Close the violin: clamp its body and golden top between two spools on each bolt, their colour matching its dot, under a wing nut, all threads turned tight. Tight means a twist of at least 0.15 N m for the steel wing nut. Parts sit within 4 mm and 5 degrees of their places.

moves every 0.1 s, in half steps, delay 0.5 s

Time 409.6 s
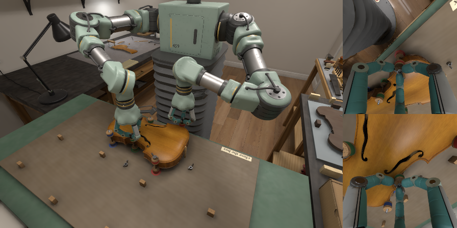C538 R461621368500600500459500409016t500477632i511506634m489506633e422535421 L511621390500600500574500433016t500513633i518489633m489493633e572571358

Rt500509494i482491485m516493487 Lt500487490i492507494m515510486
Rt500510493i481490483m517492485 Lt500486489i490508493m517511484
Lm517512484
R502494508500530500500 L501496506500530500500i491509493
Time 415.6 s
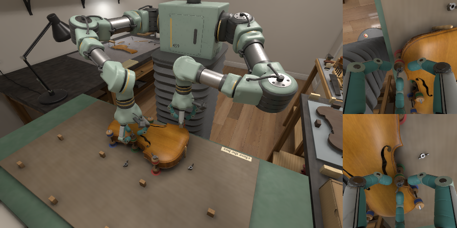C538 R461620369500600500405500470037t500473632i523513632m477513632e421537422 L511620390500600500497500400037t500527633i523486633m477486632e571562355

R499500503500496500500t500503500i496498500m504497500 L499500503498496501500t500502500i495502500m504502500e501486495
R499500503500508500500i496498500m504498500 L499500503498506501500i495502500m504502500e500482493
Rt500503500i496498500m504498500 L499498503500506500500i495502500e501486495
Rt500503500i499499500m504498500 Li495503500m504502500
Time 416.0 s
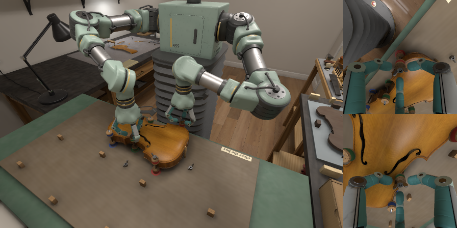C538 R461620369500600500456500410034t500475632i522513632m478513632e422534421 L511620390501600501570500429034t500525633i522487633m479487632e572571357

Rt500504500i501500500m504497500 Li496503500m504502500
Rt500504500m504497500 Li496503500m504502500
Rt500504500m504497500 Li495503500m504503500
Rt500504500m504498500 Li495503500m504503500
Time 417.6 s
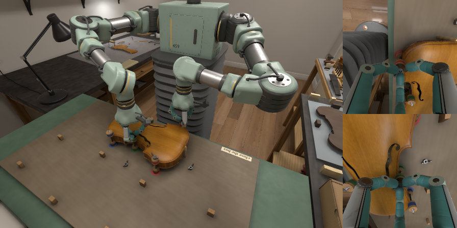C538 R461621369500600501405500470011t500487631i516506630m490506631e421538421 L511621390501600500498500400014t500522632i510494632m490495632e571562355

R497494502497662499500i482496487m519488483 L497496502501662502500
R497496502500662500500t500513490 L497496502500662500500
R498496504500664500500 L495496503500660500500
R496496505500664500500e499542505 L496496505499660503500m519509484
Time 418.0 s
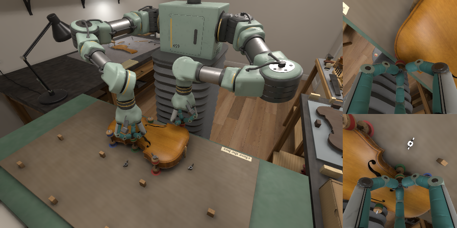C538 R461621369499600501415499553010t500488631i515505631m490505631e420541422 L511621390501600500422501437014t500522632i509494633m490495632e569552353

R496494505498664501500i481497487m519487483 L496496505501662502500
R497494506498662501500 L496496505501662502500
R499494505500662500500 L496496505501662502500
R499496505500662500500 L496496505501662502500
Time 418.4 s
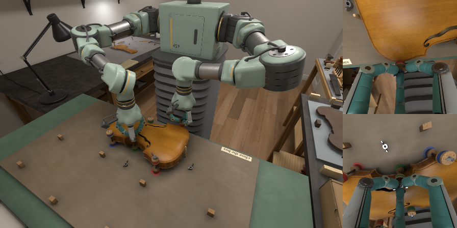C538 R461621369500600500486500599009t500488632i514505632m490506632e419545423 L511621390501600500402501519014t500522632i509493633m490495632e567543352

R499496505500662500500i481498486m518486483 L496496505501662502500e476444510
R499496505500662500500 L499496505501662502500
R500494507500662500500 L499496505500662500500i480513481m520509483
R500494504500662500500 L499496505500662500500
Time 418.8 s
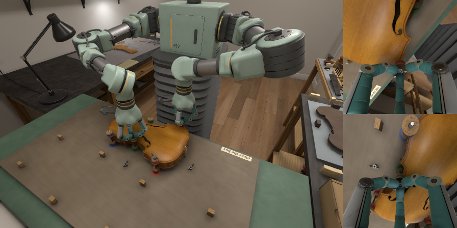C538 R461621368500600500568500574009t500489632i514505632m490506632e418552424 L511621390501600500451501587014t500521632i509493633m490495632e563535353

R500494504500660500500t500511491i484495487m517487485 L499496505502660499500t500487492i482512483m518508485
R500494504500624500500t500505496i492499495m508493494 L499496505502624499500t500494496i491506493m509504494
Rt500499500i500501500m500500501 L499494505502572499500t500501500i500500501m500500501
R502494503500526500500t500498500i501501500m499501500 L499494505500526500500t500502500i501499500m499499500e499502498
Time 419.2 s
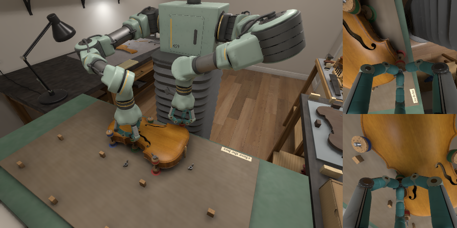C538 R461621368500600500600500495009t500489632i514505632m490506632e419558425 L511621390500600500535500593014t500522632i509493633m490495632e559526354

R502494503500500500500t500497500i503502500m497502500 L499494503500500500500t500503500i503498500m498498500e509516495
R501494502500490500500t500496500i503503500m497502499 L499496503500490500500t500503499i504498499m497498499e512520493
R501496502500486500500t500490500i508507500m490505499 L501498502500486500500t500508499i513493500m488492499e509518495
R501496502500454500500t500488501i509508500m489506500 L501498502499454498500t500506500i512494500m489493500
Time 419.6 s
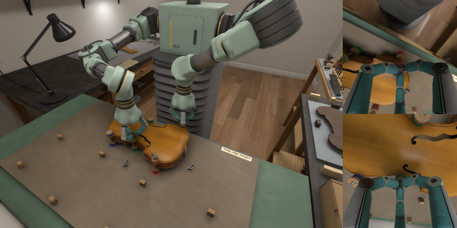C538 R461621369500600500567500426009t500489632i514505632m490506632e419564426 L511621390500600500591500541014t500522633i509493633m490495632e555518356

R499496503500412500500 L501496502500412500500t500502500i510496500
R499498503501372502500t500495500i502502500 L502498503500372500500t500497500
R499498503501352502500 L502498503500352500500t500496500
R501498502500344500500e498466492 L502498503500344500500
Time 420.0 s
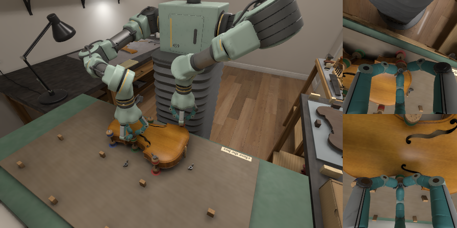C538 R461620369500600500564500423016t500485632i517507632m487508632e420564426 L511620390500600500593500538021t500526632i512491632m487493633e555518356

R501496502500342500500i499500500 L501498502500342500500
R499496503500340500500 L499498503500340500500
R499496503500340500500 L499498503500340500500
R499496503500340500500 L499498503499342498500
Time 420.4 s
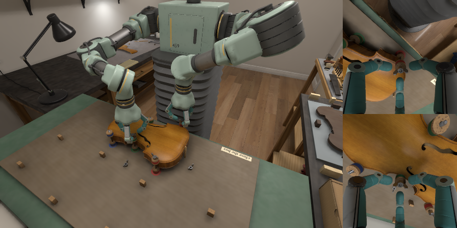C538 R461620369500600500592500461037t500474633i524513632m477513632e419561426 L511620390500600500566500575038t500529632i523487633m477487633e558523355

R500498504500344500500 L501498502499344498500e519546496
R502498503500344500500 L501498502499344498500
R502498503500344500500 L501498502498342501500e518542499
R499498503500342500500 L501498502498340501500
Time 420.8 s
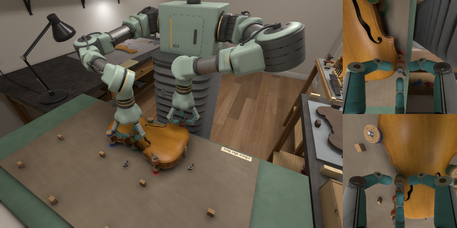C538 R461620369500600500590500543037t500473632i523513632m477514633e419555425 L511620390500600500487500599038t500527632i523487633m477486633e562531353

R499496503500340500500 L502498503498340501500
R499496503500340500500 L500498504500340500500
R501496502500340500500 L500498504500340500500
R499498503500340500500 L499498503500340500500
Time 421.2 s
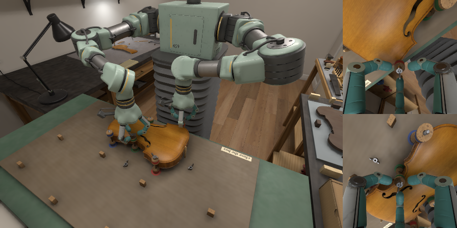C538 R461620369500600500527500596037t500473632i523513632m477514633e418549424 L511620390501600500417500555038t500527632i523487633m477486633e565539352

R499498503500340500500 L501498502500340500500
R499498503500340500500 L499498503500340500500
R499496503500340500500 L499498503499340498500
R502496503500338500500 L499498503499340498500
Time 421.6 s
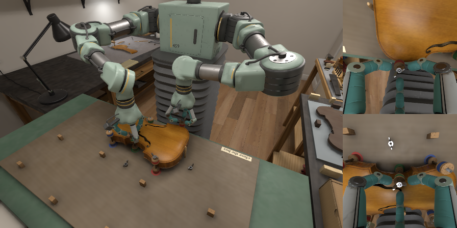C538 R461620369500600500444500583037t500473632i523513632m477514633e419543423 L511620390500600500404500473038t500527632i523487633m477486633e568547352

R499496503500338500500e507486496 L499498503499340498500
R500498504500338500500 L499498503500340500500
R499498503500340500500t500501500 L501498502500340500500t500499500i499500500m501501500
R499498503500372500500t500505500i496498500m504497500 L502498503500372500500t500495500i496503500m504503500
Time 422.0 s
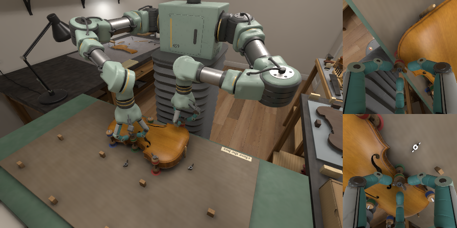C538 R461620369500600500401500512037t500473632i523513632m477514633e420539422 L511620390500600500458500409038t500527632i523487633m477486633e570557354

R501500502500424500500 L502500503500424500500
R501500502500470500500i496498500 L499500503498470501500t500496500i496503500m505502500
R499500503500498500500t500503500i496498500m504498500 L499500503498498501500t500497500i496502500m505502500
R499500503500508500500i496498500m504498500 L499500503500508500500i496502500m501500500
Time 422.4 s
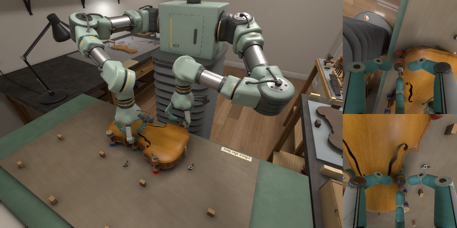C538 R461620369500600500427500432037t500473632i523513632m477514633e421535421 L511620390500600500542500409038t500527632i523487633m477486633e571566356

Rt500503500i496498500m504498500 Lt500497500i496502500
Rt500503500i496497500m499500500 Lt500497500i496502500
Rt500504500i496497500 Lt500496500i496502500
Rt500504500i496497500 Lt500496500i496502500
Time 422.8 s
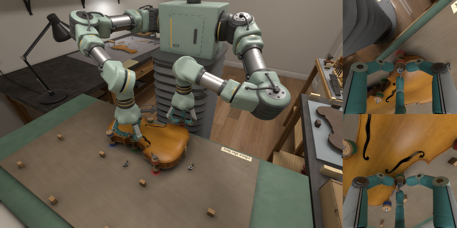C538 R461620369500600500462500407028t500478632i519511632m480511633e422534421 L511620390500600500577500436028t500522632i519489633m481489633e572572358

Rt500504500i496498500 Lt500496500i496503500
Rt500504500i496498500 Lt500496500i496503500
Rt500504500i500501500 Lt500496500i496503500
Rt500504500i501500500 Lt500501499i499500499m501501499
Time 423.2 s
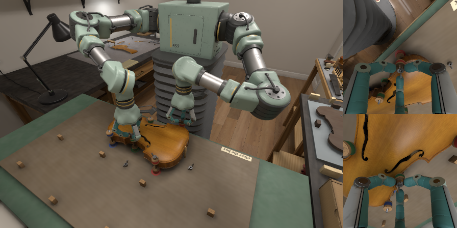C538 R461621369500600500459500409021t500482633i515509632m482510633e422534421 L511621390500600501574500433022t500519633i515491633m481489633e572572358

Rt500502498i495497497m505497497 Lt500495496i492504493m509506494
Rt500506494i488492491m512493492 Lt500490492i485508487m517510488
Rt500508493i484491488m516491490 Lt500488492i484509486m518510487
Rt500509493i485491488m514491490 L500498500t500491495i487508490m512508492
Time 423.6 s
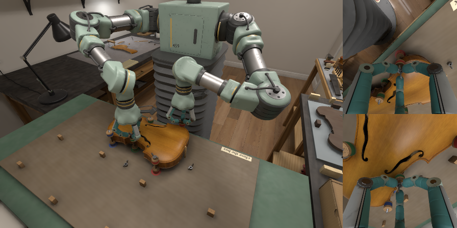C538 R461621369500600500459500409017t500486633i511507633m481511633e422534421 L511621390500600501574500433016t500514633i511494633m481489633e572571358

Rt500511492i484490486m512491491 Lt500489493i487511488m503506498
Rt500510493i487490488m503494497 Lt500488492i486513485m500504501
Rt500511492i486488486m505493496 Lt500487490i484515483m502506499
R498496504500510500500t500513490i483486483m507491494 L497498499498510501500
R498496504500552500500 L497498499498552501500t500484489i483517481m504507498
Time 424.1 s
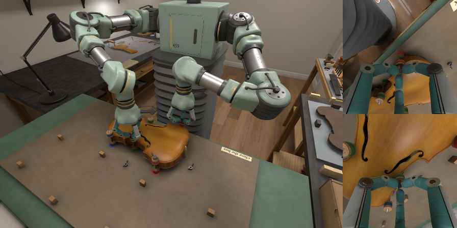C538 R461621369500600500459500409012t500488632i510506632m485510631e422534421 L511621390500600501574500433008t500513631i508493631m491492628e572572358

R499498505500600500500t500515489i482485482m508490494 L497498499498600501500i483518481
R499498505500638500500 L497498499500636500500
R499498505500654500500 L495500499500654500500i485517482m509507491
R499498505500660500500 L493500500500660500500
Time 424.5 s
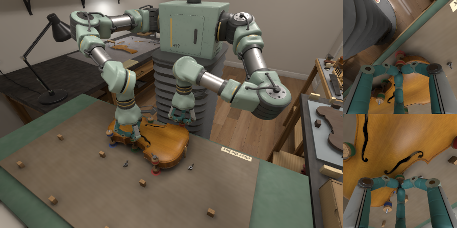C538 R461621368500600500459500409008t500488632i509507632m490509629e422534421 L511621390500600501574500433006t500513631i507492632m493493627e572571358

R499498505500662500500i482484481 L493500500500662500500
R499498505499664498500e490532506 L492500502500662500500i483513483
R499498505497664499500t500516487i482484480m507490494 L492500502500664500500
R500498504498664501500 L493500504501664502500t500485489
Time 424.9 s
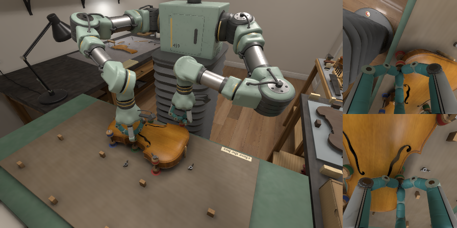C538 R461620368500600500420500440008t500488632i509507632m490508629e422536421 L512620390500600500533500405004t500512632i506493632m493495628e572567356

R500498504500662500500 L492500507503664501500
R500498504500662500500i483483480m506490495 L493498509502664499500
R500498504500662500500 L495498508500664500500
R500498504498662501500 L496498509500664500500
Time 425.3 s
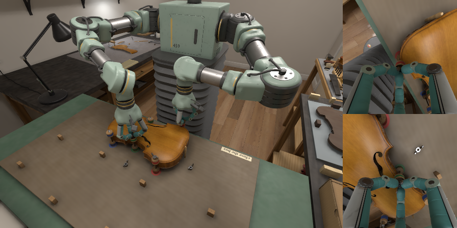C538 R461620368500600500402500522008t500488632i509507633m490508630e421539422 L512620389501600500450500413004t500512632i506492632m494495628e571557354

R501498502498664501500t501516487i483483479m505490496e500544504 L499498510500664500500
R501498502498662501500 L499498510500664500500
R499498503500662500500t501516487m504491497 L502498511501664497500m509506492
R499498503500662500500 L503498510501664497500t500484488i483517483m509505494
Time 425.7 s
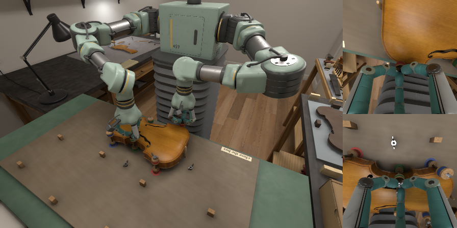C538 R461621369500600500454499589008t500488632i509507633m490508630e419543423 L511620389500600500401500483004t500511632i506491632m493495628e569548352

R498498501500664500500 L504498507499664498500
R498498501500664500500i483482478m503491497 L506498506500664500500
R498498501500662500500 L505500504500662500500e469438511
R498498501500662500500t501516486m502491498 L506500503499662498500
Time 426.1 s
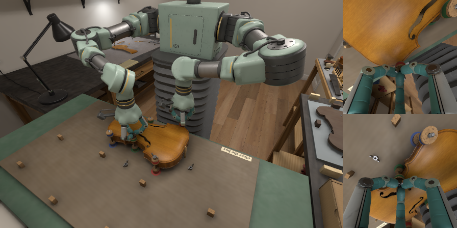C538 R461621369500600500539500592008t500488632i509507633m490508630e418549424 L510621389499600500424500565003t500511632i504490631m494497626e566539352

R498498501500662500500 L505500501499662498500i483517481m509504493
R497498502500662500500 L504500500499662498500
R497498502500650500500t501512491i486487485m502495499 L503500498499650498500t500488491i487512487m506503495
R497496502500606500500t500504498i496495497m500498500 L503500498499606498500t500496498i496504497m502501499e483474507
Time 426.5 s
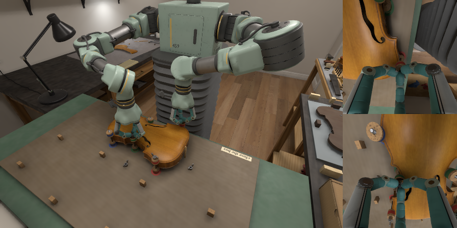C538 R461621369500600500596500530008t500488632i509507633m490508630e419555425 L510620390499600500501500600002t500511633i504491632m494497627e562531353

R497496502500554500500t500499500i501500500m499500500 L502498496500554500500t500501500i501500500m499500500
R497496502500514500500t500497500i502501500m498501500 L501498495500516500500t500502500i502499500m498499500e513514495
R497496502500496500500t500495500i503502500m497501500 L502498496498496501500t500504500i503499500m497498500
R498496501500488500500t500494500i505503499m495501500 L502498499498488501500t500505500i505498500m495497501
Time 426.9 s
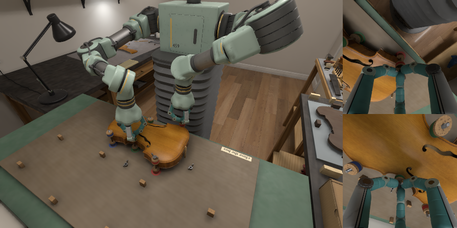C538 R461621369500600500584500446008t500488632i509507633m490508630e419561425 L511620391500600501577500564002t500511633i504491632m494497627e556521355

R499496503500476500500t500488501i514507499m485505501 L501498502498476501500t500513500i514495500m484491505
R500496504500436500500i514506499m483506501 L502498503500438500500t500513501i515496500m478488506
R500496504500394500500i509504500m486505501 L502498503500396500500t500509501i513498500m482490505
R502496503500362500500t500497499m497501501 L500496504500364500500t500503500i507500500m494496502
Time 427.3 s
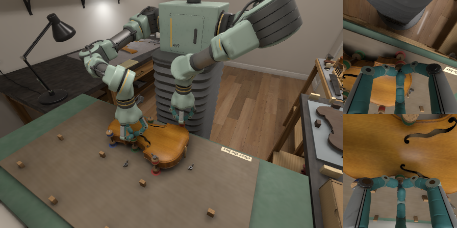C538 R461620369500600500562500422011t500486632i510508633m490510630e420564426 L511620390500600501593499536005t500513633i506489633m494497626e555518356

R501496502500348500500m503498501 L501498502500348500500t500500499m501500501
R501496502500344500500 L501498502500342500500
R499498503500342500500i499499500 L501498502500340500500
R499498503500340500500e500468493 L501498502500340500500
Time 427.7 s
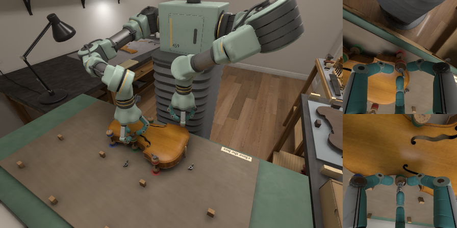C538 R461620369500600500576500435037t500475633i522513632m476515631e420563426 L511620390500600500585500553033t500526633i518486633m479488631e556520355

R499498503500340500500 L499498503500340500500
R501498502500342500500 L499498503500342500500
R501496502498344501500 L499498503500344500500e515544498
R501496502498344501500 L501498502499344498500
